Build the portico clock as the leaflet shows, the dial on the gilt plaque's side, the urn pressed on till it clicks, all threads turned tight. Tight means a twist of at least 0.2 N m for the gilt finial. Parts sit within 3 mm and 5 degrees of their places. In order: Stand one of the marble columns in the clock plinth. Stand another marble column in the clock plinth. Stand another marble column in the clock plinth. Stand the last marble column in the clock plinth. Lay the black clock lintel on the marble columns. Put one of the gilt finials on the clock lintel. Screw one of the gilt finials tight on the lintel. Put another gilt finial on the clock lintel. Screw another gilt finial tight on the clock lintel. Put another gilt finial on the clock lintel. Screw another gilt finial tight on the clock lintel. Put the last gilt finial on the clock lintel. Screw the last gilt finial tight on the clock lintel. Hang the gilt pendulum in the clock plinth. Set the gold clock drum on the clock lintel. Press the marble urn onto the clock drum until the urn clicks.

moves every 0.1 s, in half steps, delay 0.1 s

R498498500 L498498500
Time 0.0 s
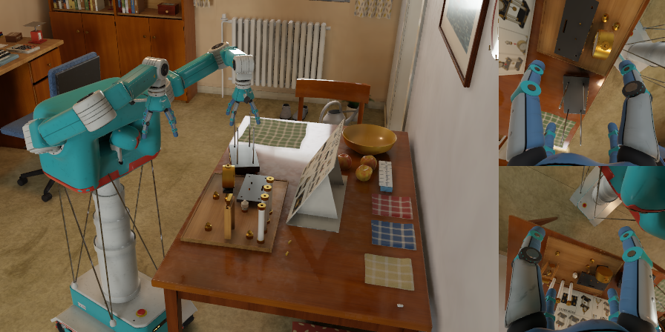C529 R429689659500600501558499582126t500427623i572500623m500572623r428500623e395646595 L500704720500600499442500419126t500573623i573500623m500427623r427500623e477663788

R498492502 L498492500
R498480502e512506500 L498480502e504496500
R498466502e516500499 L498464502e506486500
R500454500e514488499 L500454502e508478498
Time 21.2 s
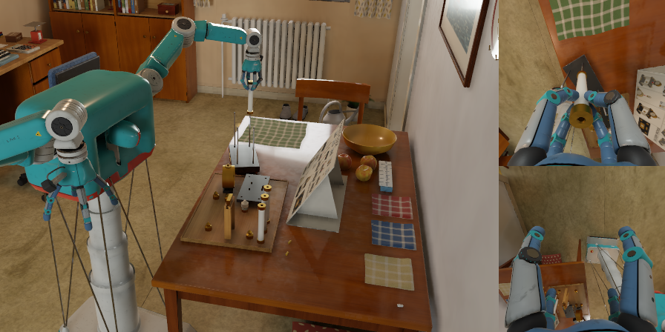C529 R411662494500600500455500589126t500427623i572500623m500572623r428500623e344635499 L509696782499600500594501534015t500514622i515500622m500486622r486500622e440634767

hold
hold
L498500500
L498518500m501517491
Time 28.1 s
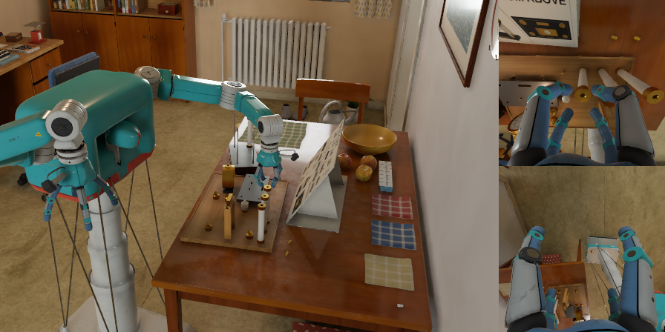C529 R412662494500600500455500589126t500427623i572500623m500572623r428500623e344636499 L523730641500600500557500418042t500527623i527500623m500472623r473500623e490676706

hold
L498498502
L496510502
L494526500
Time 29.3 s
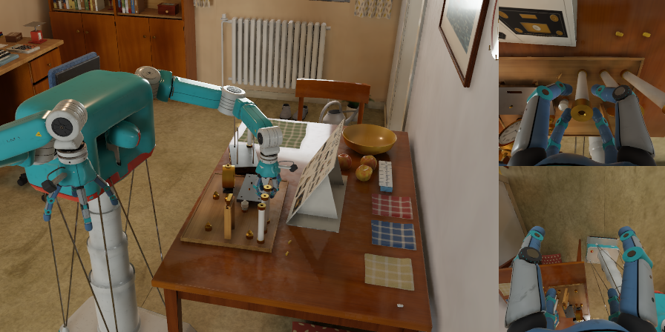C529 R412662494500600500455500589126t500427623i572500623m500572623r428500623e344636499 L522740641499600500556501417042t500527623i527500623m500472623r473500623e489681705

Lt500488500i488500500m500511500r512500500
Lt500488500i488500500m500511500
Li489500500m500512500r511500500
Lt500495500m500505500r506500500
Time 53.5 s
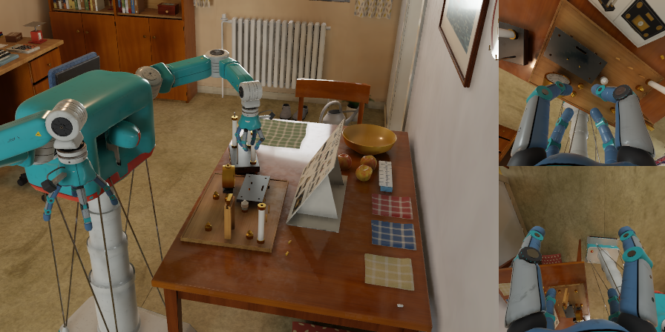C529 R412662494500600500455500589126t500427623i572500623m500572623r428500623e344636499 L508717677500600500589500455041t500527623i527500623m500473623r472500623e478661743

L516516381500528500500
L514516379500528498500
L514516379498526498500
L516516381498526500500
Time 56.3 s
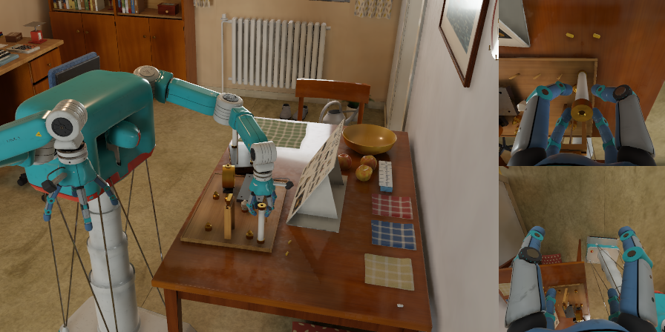C529 R412662494500600500455500589126t500427623i572500623m500572623r428500623e344636499 L517740612500600500556500417042t500527623i527500623m500473623r472500623e487678677

Lt500488500i488500500m500512500r512500500
hold
Lt500489500i489500500m500511500r511500500
Lt500496499i494500498m500506498r506500498
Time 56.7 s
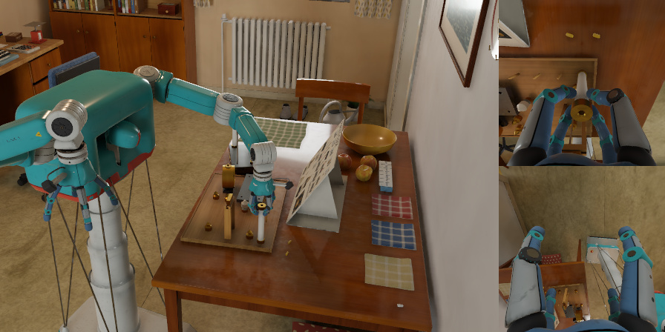C529 R412662494500600500455500589126t500427623i572500623m500572623r428500623e344636499 L517740612500600500556500417020t500516623i517500623m500483623r483500623e487678677

Lt500492496i487500494m500513494r513500494
Lt500489493i483500490m500517490r516500490
Lt500489494i484500491r516500491
Lr515500492
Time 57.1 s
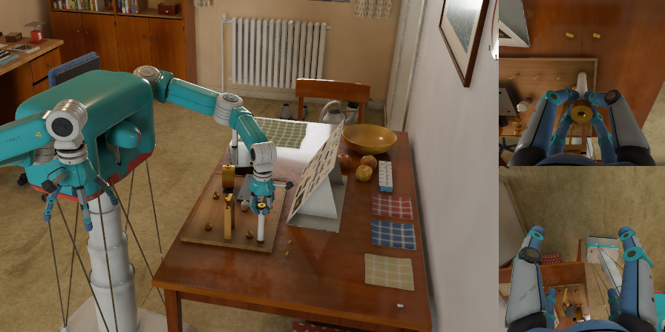C529 R412662494500600500455500589126t500427623i572500623m500572623r428500623e344636499 L517740612500600500556500417015t500514622i514500622m500485622r486500622e487678677

hold
Lm500515492
hold
hold
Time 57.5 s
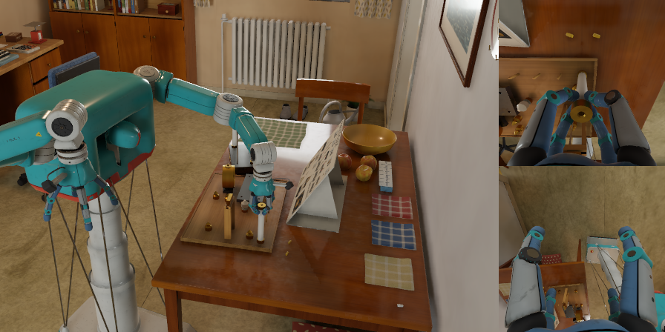C529 R412662494500600500455500589126t500427623i572500623m500572623r428500623e344636499 L517740612500600500556500417015t500514622i514500622m500485622r486500622e487678677

hold
hold
hold
L498468500
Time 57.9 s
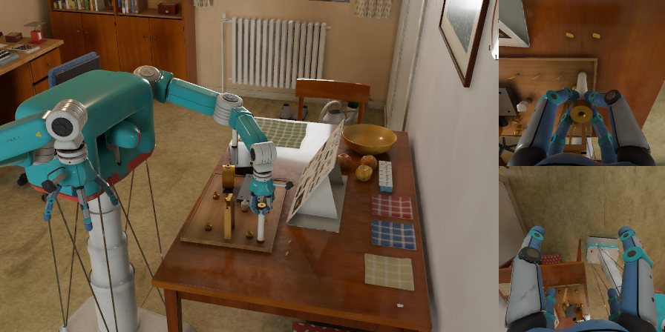C529 R412662494500600500455500589126t500427623i572500623m500572623r428500623e344636499 L517740612500600500556500417015t500514622i514500622m500485622r486500622e487678677

L500438500
L500416502
L498410510t500489494i484500491m500516491
L491416538500498502500i483500490m500517490r516500491
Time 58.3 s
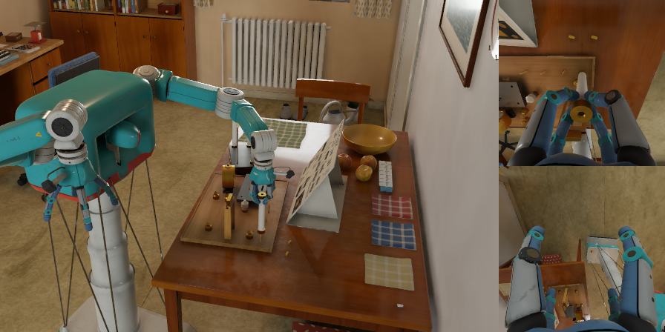C529 R412662494500600500455500589126t500427623i572500623m500572623r428500623e344636499 L517725612500600500556500417015t500514622i514500622m500485622r486500622e489670679

L487428573500496502500t500488494
L484440601500494500500
L480446615500492500500m500517491
L478450621500492502500
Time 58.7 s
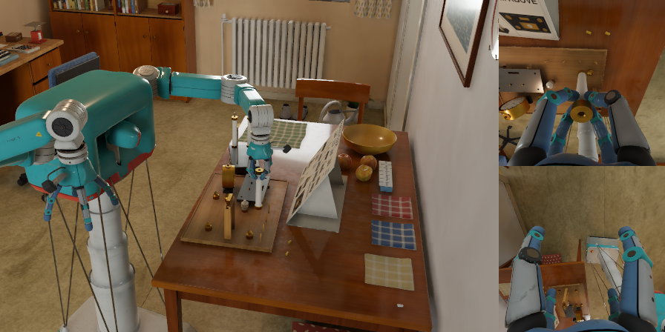C529 R412662494500600500455500589126t500427623i572500623m500572623r428500623e344636499 L513712631501600500559499420015t500514622i514500622m500486622r486500622e492664701

L478450621500492502500
L478452621502492502500
L476454621502492502500
L477458623500492502500
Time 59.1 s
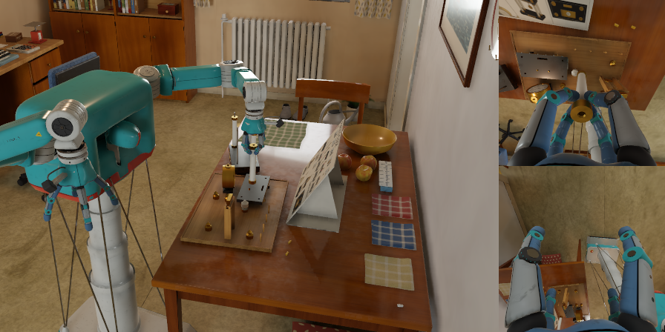C529 R412662494500600500455500589126t500427623i572500623m500572623r428500623e344636499 L508702657500600500564500423015t500514622i514500622m500486622r486500622e487658726

L479460625500492500500
L479464625500492500500
L477466625500492502500
L477470625500492502500
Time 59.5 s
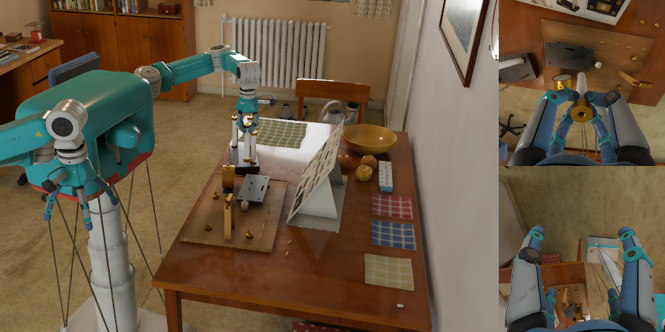C529 R412662494500600500455500589126t500427623i572500623m500572623r428500623e344636499 L503695684500600499569499427015t500514622i514500622m500486622r486500622e473651749

L479472625500492502500
L479476627502492500500
L477478627502492500500
L477480627500492500500
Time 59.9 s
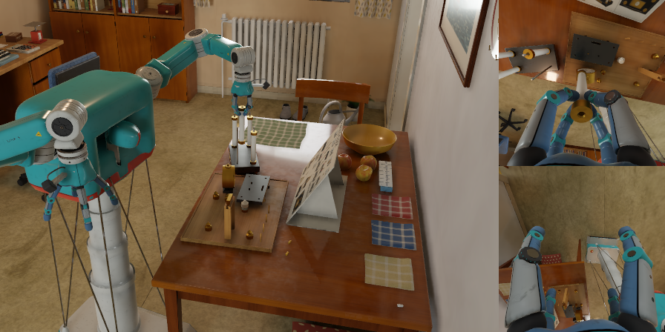C529 R412662494500600500455500589126t500427623i572500623m500572623r428500623e344636499 L498691711500600500573500431015t500514622i514500622m500486622r486500622e450639765

L479482625500492500500
L480484613500494500500e413460515
L484484595500494500500e432472509
L488488566
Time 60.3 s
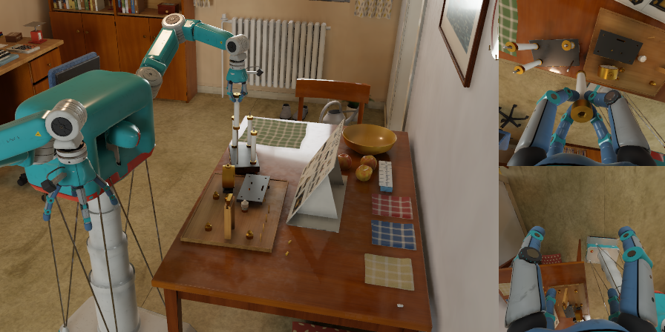C529 R411662494500600500455500589126t500427623i572500623m500572623r428500623e344636499 L494687735500600499576499435015t500514622i514500622m500485622r486500622e429629769

L492492542502498502500
L497494520
hold
hold
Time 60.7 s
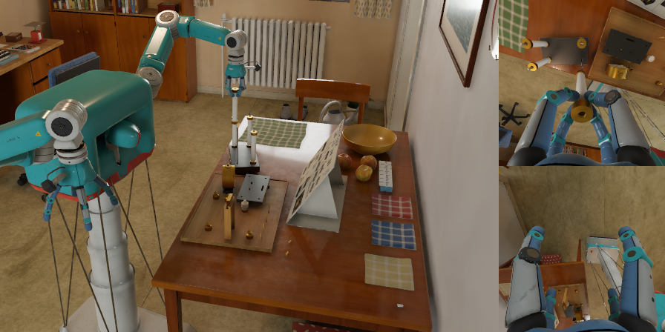C529 R412662494500600500455500589126t500427623i572500623m500572623r428500623e344636499 L493687741499600500577500436015t500514622i514500622m500485622r486500622e426628769

hold
Lt500488493i483501491r516501492
hold
L500498500
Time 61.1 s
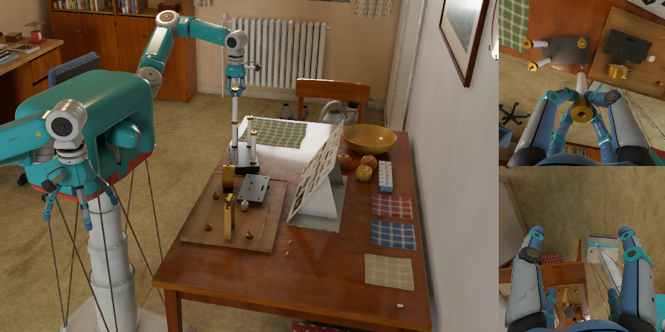C529 R412662494500600500455500589126t500427623i572500623m500572623r428500623e344636499 L493687741499600500577500436015t500514622i514500622m500485622r486500622e426628769

hold
L500498500
hold
L498498500
hold
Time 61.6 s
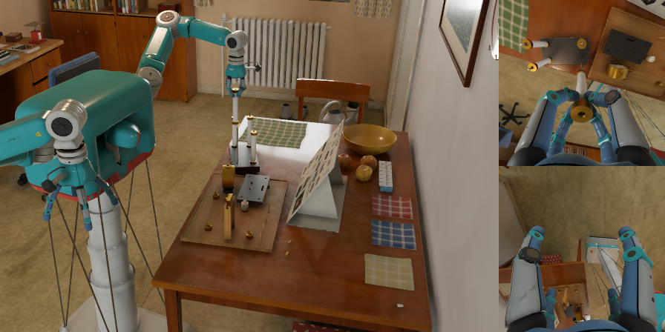C529 R412662494500600500455500589126t500427623i572500623m500572623r428500623e344635499 L493687741500600500577500436015t500514622i514500622m500485622r486500622e427628769

L500498500
L504502500
L506506500
L506506502
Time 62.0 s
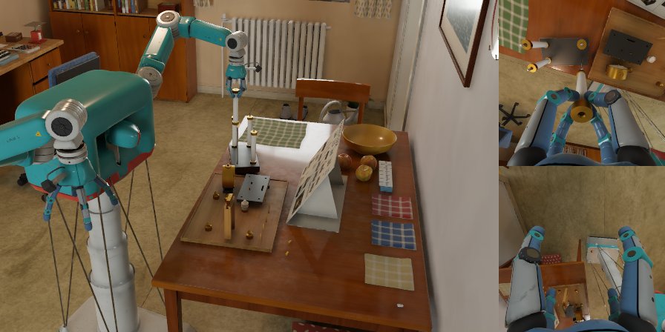C529 R412662494500600500455500589126t500427623i572500623m500572623r428500623e344636499 L494688741499600500577500436015t500514622i514500622m500485622r486500622e428628769

L506506502
L506506502498498498500
L506506502
L502504502
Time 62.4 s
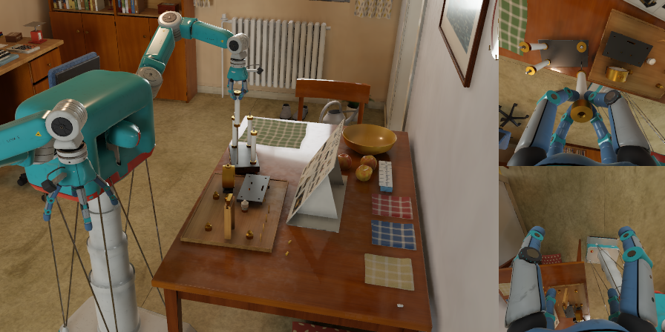C529 R412662494500600500455500589126t500427623i572500623m500572623r428500623e344636499 L495690741500600499577499436015t500514622i514500622m500485622r486500622e429628769

L500506500
L500508500
L500508500
L498508500
